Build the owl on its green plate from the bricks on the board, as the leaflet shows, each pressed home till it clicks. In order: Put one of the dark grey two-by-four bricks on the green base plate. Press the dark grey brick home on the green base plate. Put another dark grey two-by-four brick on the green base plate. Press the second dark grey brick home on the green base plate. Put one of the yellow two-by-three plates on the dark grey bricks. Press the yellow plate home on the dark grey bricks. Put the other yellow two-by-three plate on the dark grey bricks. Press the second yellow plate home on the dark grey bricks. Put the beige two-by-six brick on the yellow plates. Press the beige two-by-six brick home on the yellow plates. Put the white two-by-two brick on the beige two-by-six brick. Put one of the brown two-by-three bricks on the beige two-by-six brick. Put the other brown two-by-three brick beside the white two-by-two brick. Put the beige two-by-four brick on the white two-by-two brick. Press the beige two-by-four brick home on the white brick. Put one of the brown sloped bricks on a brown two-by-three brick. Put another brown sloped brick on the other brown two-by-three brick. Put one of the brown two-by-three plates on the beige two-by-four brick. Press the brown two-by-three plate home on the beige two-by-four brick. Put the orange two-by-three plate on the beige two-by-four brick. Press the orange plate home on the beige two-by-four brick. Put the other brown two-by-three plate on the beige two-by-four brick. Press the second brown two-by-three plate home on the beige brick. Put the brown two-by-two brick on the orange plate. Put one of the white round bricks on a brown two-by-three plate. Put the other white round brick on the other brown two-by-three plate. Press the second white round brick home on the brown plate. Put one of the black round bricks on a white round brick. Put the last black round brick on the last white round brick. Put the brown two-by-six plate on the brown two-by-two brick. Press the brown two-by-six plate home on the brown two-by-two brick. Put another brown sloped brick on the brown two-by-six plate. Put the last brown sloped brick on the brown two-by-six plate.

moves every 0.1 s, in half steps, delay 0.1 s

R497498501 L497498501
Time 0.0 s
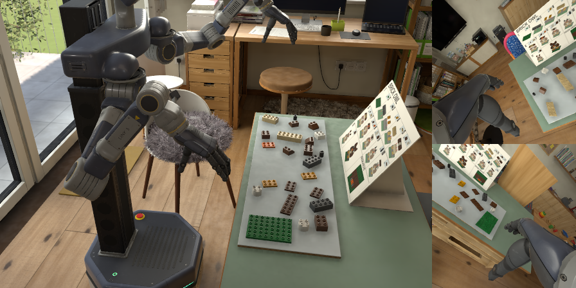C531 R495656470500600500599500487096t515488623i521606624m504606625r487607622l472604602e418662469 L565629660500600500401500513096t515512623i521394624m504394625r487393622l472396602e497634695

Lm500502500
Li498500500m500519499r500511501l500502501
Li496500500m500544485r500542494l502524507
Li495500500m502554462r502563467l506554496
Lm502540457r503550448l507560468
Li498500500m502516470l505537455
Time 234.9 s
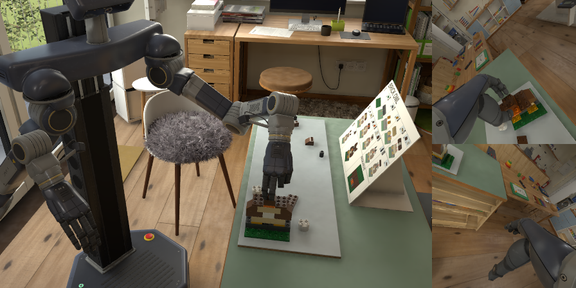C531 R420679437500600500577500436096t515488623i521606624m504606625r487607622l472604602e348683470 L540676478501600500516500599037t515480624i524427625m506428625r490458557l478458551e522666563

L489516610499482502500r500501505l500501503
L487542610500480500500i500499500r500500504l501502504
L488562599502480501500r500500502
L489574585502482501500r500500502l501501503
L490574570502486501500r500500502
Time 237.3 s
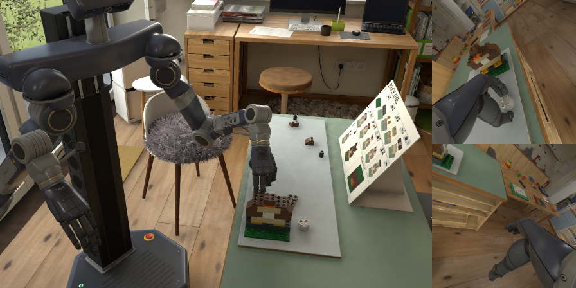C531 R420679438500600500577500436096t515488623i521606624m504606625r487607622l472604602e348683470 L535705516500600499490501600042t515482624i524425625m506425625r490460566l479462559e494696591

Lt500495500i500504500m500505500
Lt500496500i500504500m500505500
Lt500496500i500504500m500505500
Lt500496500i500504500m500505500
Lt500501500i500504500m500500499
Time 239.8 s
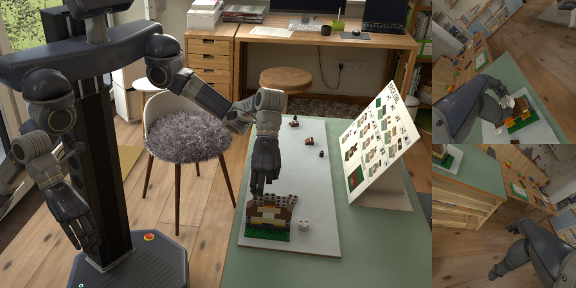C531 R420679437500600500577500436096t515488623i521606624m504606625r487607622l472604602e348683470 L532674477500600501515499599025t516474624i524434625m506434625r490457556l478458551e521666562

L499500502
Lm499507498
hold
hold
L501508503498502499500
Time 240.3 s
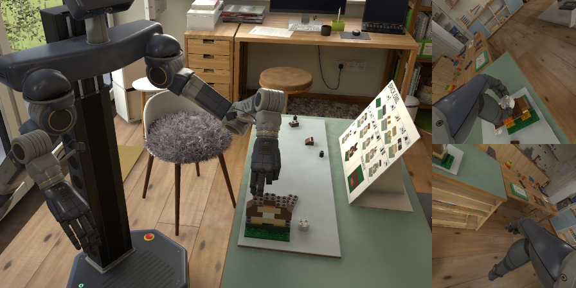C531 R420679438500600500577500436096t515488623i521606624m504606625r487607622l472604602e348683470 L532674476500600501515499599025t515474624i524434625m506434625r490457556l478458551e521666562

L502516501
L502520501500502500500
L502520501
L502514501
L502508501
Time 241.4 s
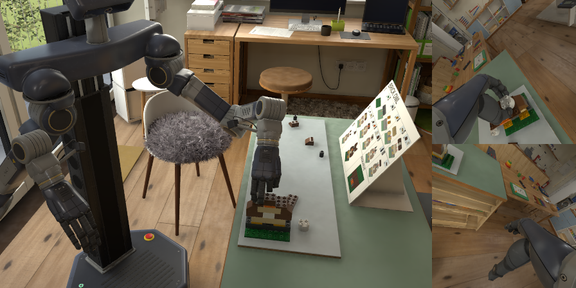C531 R420679438500600500577500436096t515488623i521606624m504606625r487607622l472604602e348683470 L532680476501600500516500599025t515474624i524434625m506434625r490457556l478458551e520670563

hold
Lt500486497
Lt501485496i499506498m500508497
Lt501483496i499507498m500509497
Lt501480494i499508498m500510496
L501500503498498499500t501478494i499509498m500511496
L501500503498496499500t501478493
L499502502
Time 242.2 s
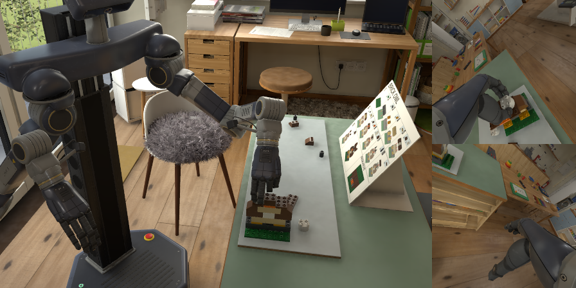C531 R420679438500600500577500436096t515488623i521606624m504606625r487607622l472604602e348683470 L532680476501600500515500599024t515474624i524435625m506434625r490457556l478458551e520670564

L499504502
L499506502
L499510502
L501514503
L501518503
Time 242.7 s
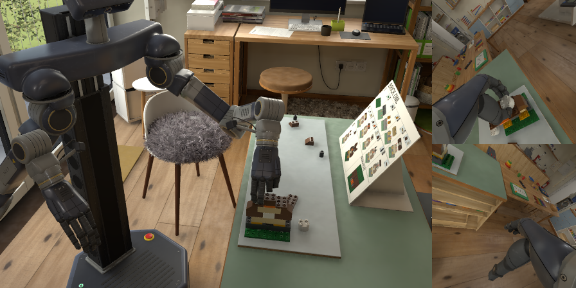C531 R420679438500600500577500436096t515488623i521606624m504606625r487607622l472604602e348683470 L532681476501600499514501599024t515473624i524435625m506434625r490457556l478458551e519670564

L500518500
L499518502
L501518503
hold
L501512503
L501506503
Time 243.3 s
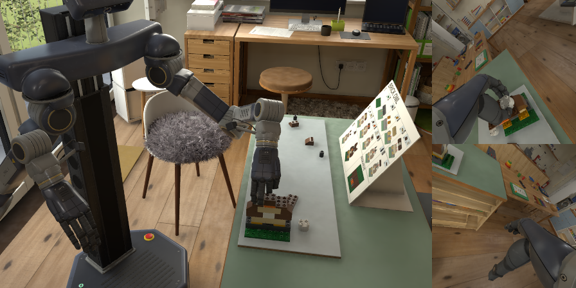C531 R420679438500600500577500436096t515488623i521606624m504606625r487607622l472604602e348683470 L532682476501600499514501599024t515474624i524435625m506435625r490457556l478458551e519671564

L501504503
L499502502
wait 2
L501500503t501489498i499504499m500506498
Lt500501500i500501500m500501500
L499500502t500501500i500499500m500499500
L499496502t500502500i500497500m500497500
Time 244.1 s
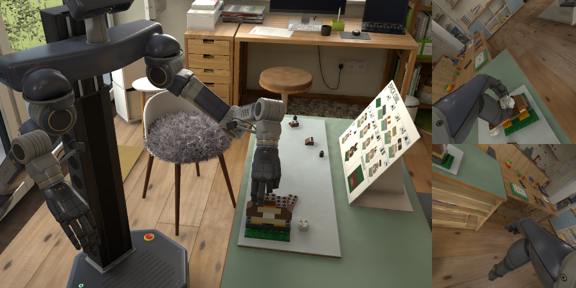C531 R420679437500600500577500436096t515488623i521606624m504606625r487607622l472604602e348683470 L532681476501600499514500599027t515476624i524434625m506434625r490457556l478458551e519671564

L501484503t500503500i500496500m500496500
L506470501t500506500i500492500m500492500r500501502l500501501
L530468500499498502500t500505500r500503503l500500503
L557474500499496502500t500503500r500501505l500501503
L587486501500494500500r500501503l501502506
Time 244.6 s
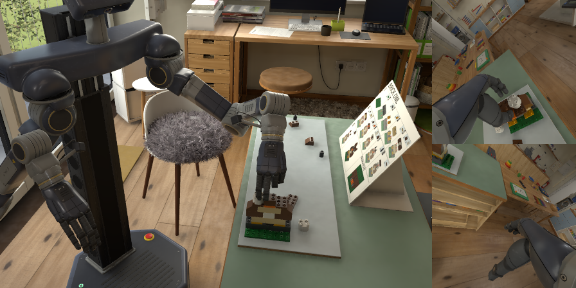C531 R420679438500600500577500436096t515488623i521606624m504606625r487607622l472604602e348683470 L537676476500600499513501599041t515481624i524426625m506425625r490459558l478459553e521667562

L604500499500492500500r500500502
L602524498500490500500r500500502l500500503
L588552499501490498500r500500502l500500502
L561576502499492497500r500500502
L533588502499494497500r500500502e491522504
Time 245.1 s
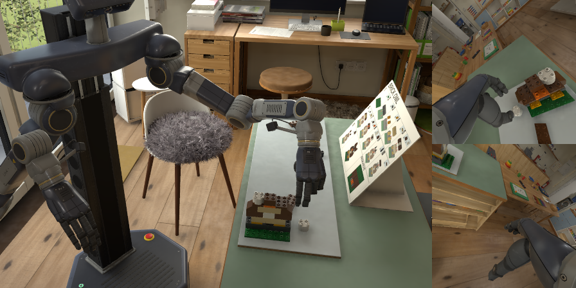C531 R420679438500600500577500436096t515488623i521606624m504606625r487607622l472604602e348683470 L563683475500600500505500600042t515482624i524425625m506425625r490459563l478460559e524658558

L512576502501496498500r500500502
L503550502500496500500r500500502
L497524501498498499500
hold
L499500502
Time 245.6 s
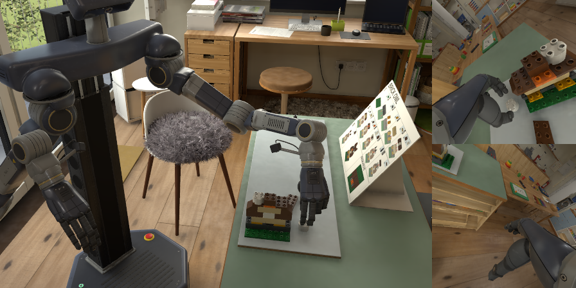C531 R420679438500600500577500436096t515488623i521606624m504606625r487607622l472604602e348683470 L565697475500600500502500600042t515482624i524425625m506425625r490459565l478461559e522663559

hold
hold
hold
L501516503
L503534504
L503536504
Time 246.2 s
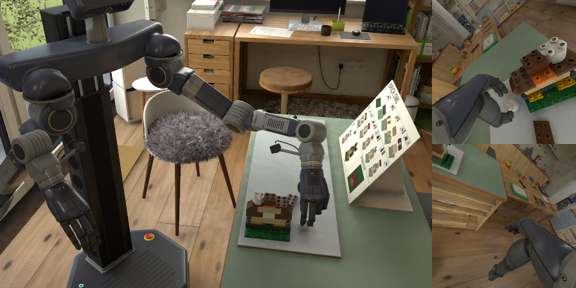C531 R420679438500600500577500436096t515488623i521606624m504606625r487607622l472604602e348683470 L566699475500600500502500600042t515482624i524425625m506425625r490459565l478461559e522664559

L501526503
L499514502
hold
hold
Lt500496500i500504500m500504500
Lt500495500i500505500m500505500
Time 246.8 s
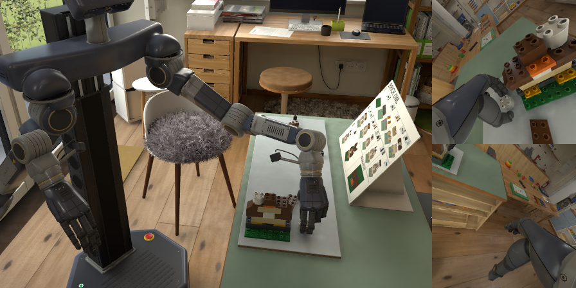C531 R420679438500600500577500436096t515488623i521606624m504606625r487607622l472604602e348683470 L566705475500600500502500600042t515482624i524425625m506425625r490459565l478461559e520666559

Li500505500m500505500
Lt500496500i500505500m500505500
Lt500496500i500505500m500505500
Li500505500m500505500
Lt500501500i500505500m500505500
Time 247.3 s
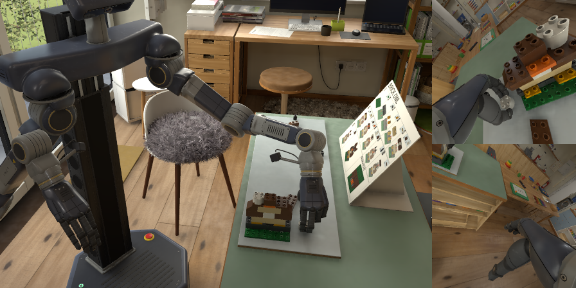C531 R420679438500600500577500436096t515488623i521606624m504606625r487607622l472604602e348683470 L566705475500600500502500600028t515476624i524433625m506432625r490459565l478461559e520666559

Lt500496499i499502499m500501499
Lt501488497i499503498m500503498r500500498l501500498
Lt502481495i499505498m500505497r500500497
L499494502i499507499m500507498l501499497
L499476502t501484496i499508498r500500497
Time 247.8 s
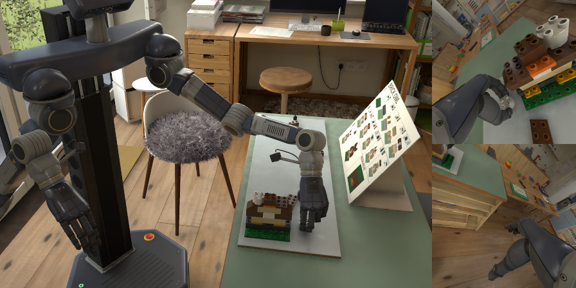C531 R420679438500600500577500436096t515488623i521606624m504606625r487607622l472604602e348683470 L566705475500600500502500600025t515474624i524434625m506434625r490459564l479461558e521666559

L499450502500502500500r500500497l500500498
L497418501500506500500m499508497l500500498
L495394502500508500500r500500497l500500498
L481386501500510500500e520448493
L463394500500512500500r500499497l500499498e516456495
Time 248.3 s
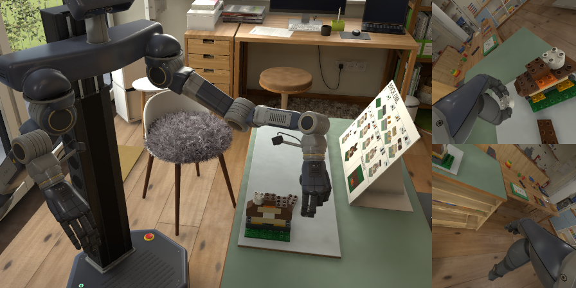C531 R420679438500600500577500436096t515488623i521606624m504606625r487607622l472604602e348683470 L566688475500600500506500600025t515474624i524434625m506434625r490459560l479460554e524659558

L441430499502510501500
L427468496501508503500
L437498497r500499499l500499498
L459512500500502500500
L478512502500502500500
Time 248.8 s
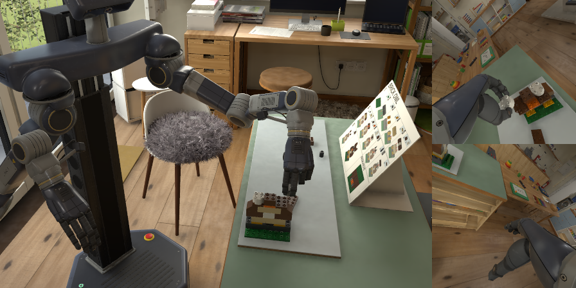C531 R420679438500600500577500436096t515488623i521606624m504606625r487607622l472604602e348683470 L551673474500600500514500599025t515474624i524434625m506434625r490458557l478459552e525657558

hold
hold
hold
hold
L497508501
L498516499
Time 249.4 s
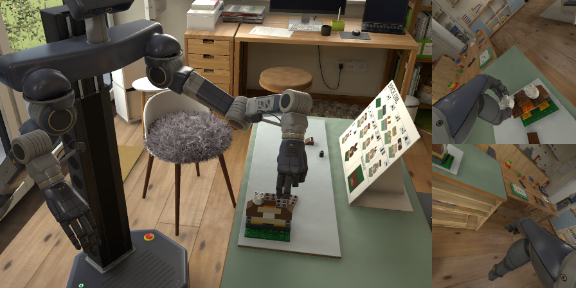C531 R420679438500600500577500436096t515488623i521606624m504606625r487607622l472604602e348683470 L548674474500600500515500599025t515474624i524434625m506434625r490458556l478458551e524659559

L498518499
L499518502
L498514503
L498508503
L496506503
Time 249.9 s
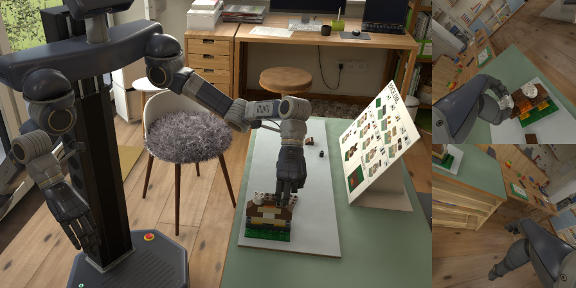C531 R420679438500600500577500436096t515488623i521606624m504606625r487607622l472604602e348683470 L548679474500600500515500599025t515474624i524434625m506434625r490458556l478458551e523662559

L498506503
hold
L499502502
hold
hold
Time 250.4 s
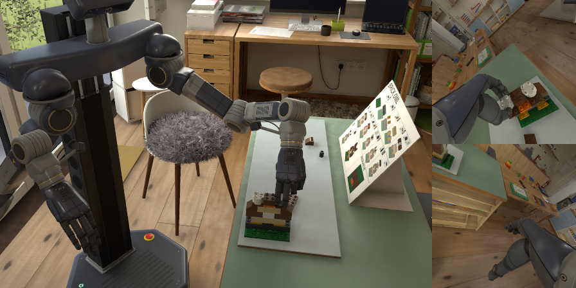C531 R420679438500600500577500436096t515488623i521606624m504606625r487607622l472604602e348683470 L548681474500600500515500599025t515474624i524434625m506434625r490458556l478458551e522663560

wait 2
L499504502t502482495i498510497m500509496r499499499
L499508502t502480494i498511497m500510496
L499512502t502479494
L499516502
L499520502
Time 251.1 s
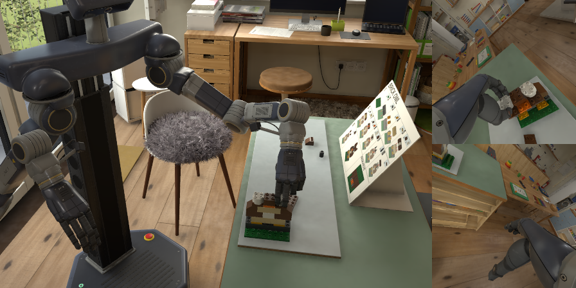C531 R420679438500600500577500436096t515488623i521606624m504606625r487607622l472604602e348683470 L548681474500600500515500599024t515474624i524435625m506435624r490457556l478458550e522663560

L501520503
hold
L499516502
L499510502
L499506502
L499502502
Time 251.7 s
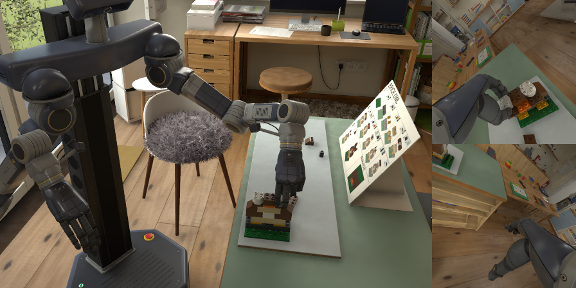C531 R420679438500600500577500436096t515488623i521606624m504606625r487607622l472604602e348683470 L548682474500600500515500599024t515474624i524435625m506435624r490457556l478458550e522664560

L499500502
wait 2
L499500502t501489498i499505499m500505499
Lt500501500i500501500m500501500
L499498502t500501500i500499500m500499500
L499496502t500502500i500497500m500497500
L499486502t500503500i500496500m500496500
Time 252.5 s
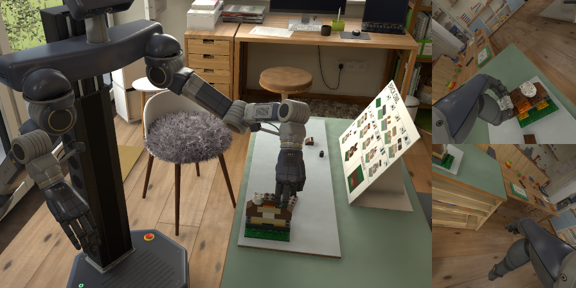C531 R420679437500600500577500436096t515488623i521606624m504606625r487607622l472604602e348683470 L548681474500600501515499599028t515476624i524434625m506434625r490457556l478458550e522663560

L499474502t500505500i500493500m500494500r500501502l500501501
L499468497m500495500r501503503l501502505
L499470490t500502500r500502506l500501504
L496482475m501498500r500501504l501501506
L494498465
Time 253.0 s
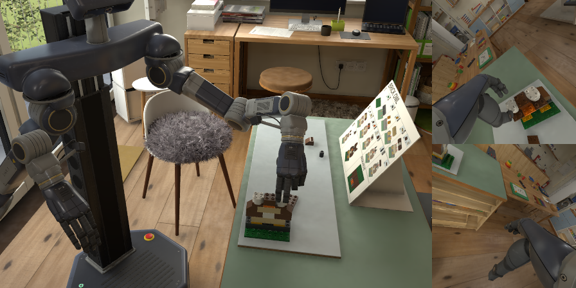C531 R420679438500600500577500436096t515488623i521606624m504606625r487607622l472604602e348683470 L548675472500600500515500599039t514481624i524426625m506427625r490460560l478460555e523660557

L496508475r500500502l501501503
L498512492r500500502e500498500
L499514502r500500502l500500501
L500516504r500500502l500500501
L498522503r500500502
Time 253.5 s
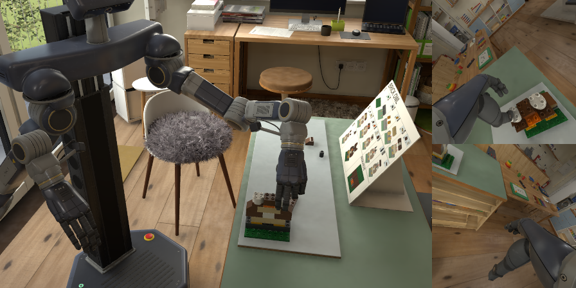C531 R420679438500600500577500436096t515488623i521606624m504606625r487607622l472604602e348683470 L547678467500600500515499599040t514481624i524426625m507426625r490460564l478461559e523658554

L501526503r500500502
L501528503t501500501
hold
L503520504t502500501
L503510504
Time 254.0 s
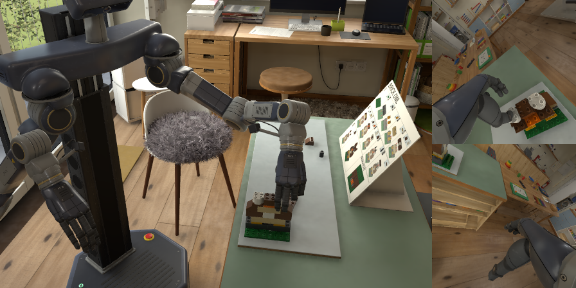C531 R420679438500600500577500436096t515488623i521606624m504606625r487607622l472604602e348683470 L547678467501600501515499599040t514481624i524426625m507426625r490460566l478461559e522658554

L501500503t502500501
L498488503
L498470503
L498456503t499500500
L498468503
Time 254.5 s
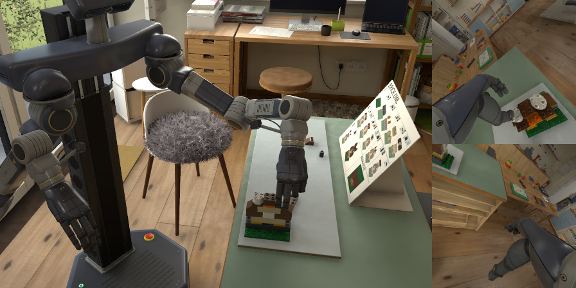C531 R420679437500600500577500436096t515488623i521606624m504606625r487607622l472604602e348683470 L547674467500600501515499599040t516481625i524426625m507426625r490460566l478461559e523657554

L499488502
hold
hold
L498498503
hold
hold
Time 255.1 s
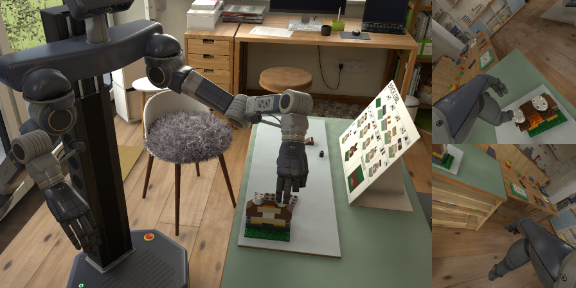C531 R420679437500600500577500436096t515488623i521606624m504606625r487607622l472604602e348683470 L547671467500600500515500599040t515481625i524426625m507426625r490460566l478461559e523655553

hold
Lt500501500i500498501m500501500
Lt500507501i498490502m499509496
Lt500518501i496479501m498522480
Lt500526499i495474498m499528461
Lt500524497i494480496m501519457
Li495489497m501506474
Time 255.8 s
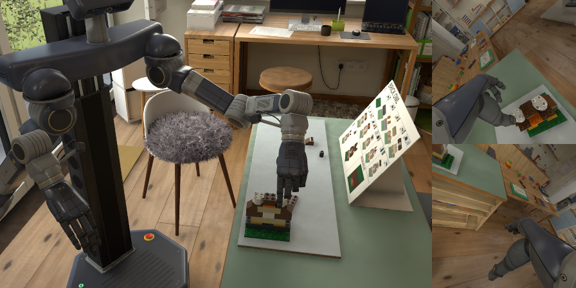C531 R420679438500600500577500436096t515488623i521606624m504606625r487607622l472604602e348683470 L547671467500600500515500599056t515498626i520405627m505450603r490460566l478461559e523655553

Lm501501490
Lm500500497
hold
L501490503t500492501i499508502
L502476505500498500500t500488502i500512502
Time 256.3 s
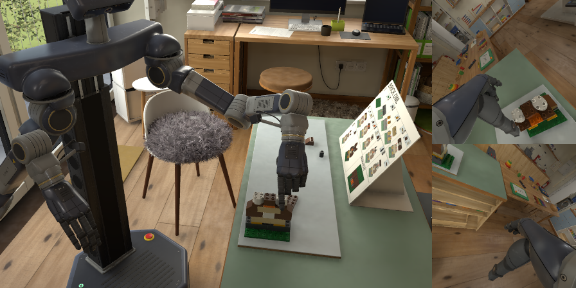C531 R420679438500600500577500436096t515488623i521606624m504606625r487607622l472604602e348683470 L547671467500600500515500599072t515512623i515394624m506456575r490460566l478461559e523655553

L510476524500496500500t500487501i500512501
L524492552500494500500t500489496i500512494
L537510578500490500500t500490491i500511489
L547522595500486500500t501488483i501512483e508534571
L552526607500484500500t501491486i501510488e504536578
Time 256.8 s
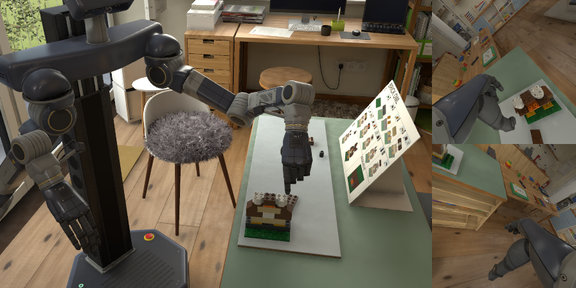C531 R420679437500600500577500436096t515488623i521606624m504606625r487607622l472604602e348683470 L552669477500600501510499600042t515493621i515415620m506456575r490460566l478461559e525657560

L553528610500482500500t501489491i502510494e497536574
L554530608500482500500t500489497i501510499e491534569
L554530608500480500500t501492499i501505500e489530565
L551530609500478500500t500498500i500504500e485526563
L551530609500478500500t500501500e484522557
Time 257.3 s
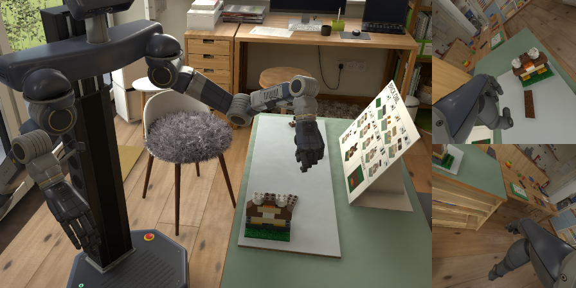C531 R420679438500600500577500436096t515488623i521606624m504606625r487607622l472604602e348683470 L567677507501600500492500600018t517476607i517431608m506456575r490460566l478461559e524667581

L552532607502478501500t500501500e485518551
L552532607502478501500e485514547
L552530607500480500500t500497499i501504499m500500499r500500499e486510545
L552530607500480500500t500497500i500500499m501500500r500500501e488504542
L552530607501480498500t500497499i500502499m500500499r500500499
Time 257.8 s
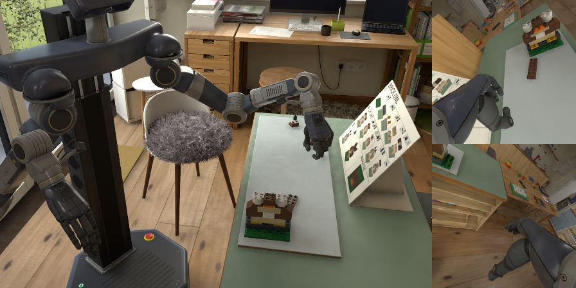C531 R420679438500600500577500436096t515488623i521606624m504606625r487607622l472604602e348683470 L582686537500600500471500596016t517476606i517433608m506456574r490460566l478461559e519672595

L552530607501482498500t500499500i499498500m500500501r500500501
L550530604500484500500
L547530595500486500500
L536528575501488498500
L521526544
